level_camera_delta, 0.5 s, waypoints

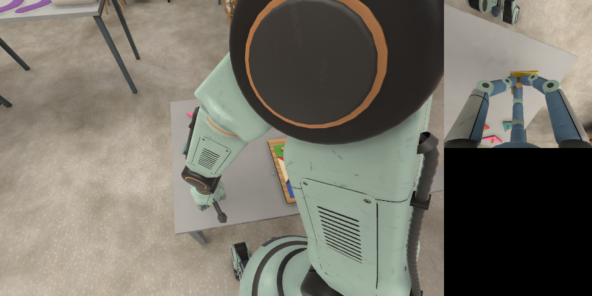R -40 646 179, 0 100 0, -100 0 4, 7, tips 0 -11 146, 11 6 146, -9 5 146. Base. Head -8 60. Camera 722, 0 87 50, 100 0 0

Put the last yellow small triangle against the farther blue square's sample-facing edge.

R667491581499522500493t500510495i487493493m513493492 B500500500
